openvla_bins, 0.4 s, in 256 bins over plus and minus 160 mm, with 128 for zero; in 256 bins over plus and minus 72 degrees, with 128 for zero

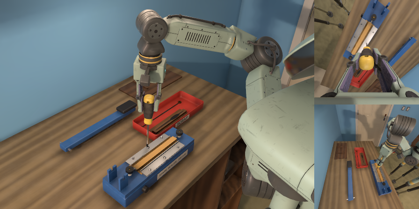R -24 -1 959, -4 81 58, -99 -13 11, 31. Base. Camera 793, 4 -82 -57

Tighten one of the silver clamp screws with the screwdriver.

128 127 129 126 167 156 46 128 128 128
